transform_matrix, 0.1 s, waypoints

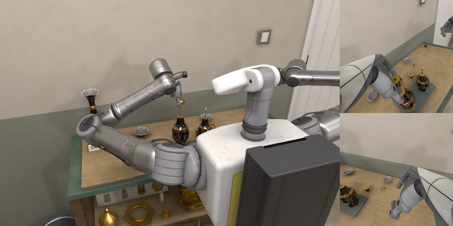R 531 -324 1035, 1 50 -87, 100 0 1, 25, tips 15 22 122, 17 80 124, 7 47 80, -11 43 71. L 531 58 1071, -10 -27 -96, -94 34 0, 19, tips 16 -25 122, 18 -73 124, 7 -48 69, -11 -45 62. Base. Camera -466 381 1593, 85 -23 -48, -27 -96 -3
right matrix: 0.000 1.000 0.007 0.531 0.866 -0.004 0.500 -0.324 0.500 0.006 -0.866 1.035; gripper: 0.025; thumb: 0.015 0.022 0.122; index: 0.017 0.080 0.124; middle: 0.007 0.047 0.080; ring: -0.011 0.043 0.071
left matrix: -0.331 -0.939 -0.097 0.531 -0.898 0.344 -0.273 0.058 0.290 -0.004 -0.957 1.071; gripper: 0.019; thumb: 0.016 -0.025 0.122; index: 0.018 -0.073 0.124; middle: 0.007 -0.048 0.069; ring: -0.011 -0.045 0.062
base: 0.000 0.000 0.000

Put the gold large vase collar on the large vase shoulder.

right matrix: 0.000 1.000 0.007 0.531 0.866 -0.004 0.499 -0.324 0.499 0.006 -0.866 1.035; middle: 0.007 0.047 0.079
left matrix: -0.330 -0.939 -0.097 0.532 -0.898 0.344 -0.273 0.058 0.290 -0.003 -0.957 1.068; gripper: 0.005; thumb: 0.015 -0.029 0.122; index: 0.018 -0.069 0.122; middle: 0.007 -0.048 0.070
